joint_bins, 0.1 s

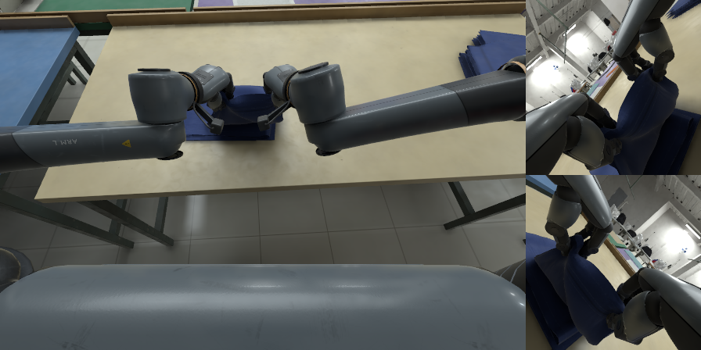R joints 83 65 -97 135 21 -63 89, 523 -34 113, 28 -3 -96, 89 38 25, 0, tips 16 46 120, 25 60 125, 6 61 125, -13 54 121. L joints 52 76 -70 139 17 -57 70, 523 98 114, 31 0 -95, -86 43 -28, 0, tips 18 -45 121, 25 -60 125, 6 -59 124, -13 -54 121. Torso joints 575. Base. Head 0 62. Camera 115 0 511, 47 0 -88, 0 -100 0

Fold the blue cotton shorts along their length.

122 126 125 128 113 124 133 0 128 128 128 128 128 128 128 128 128 128 128 128 120 127 126 128 110 128 133 0 128 128 128 128 128 128 128 128 128 128 128 128 128 128 128 128 128 128
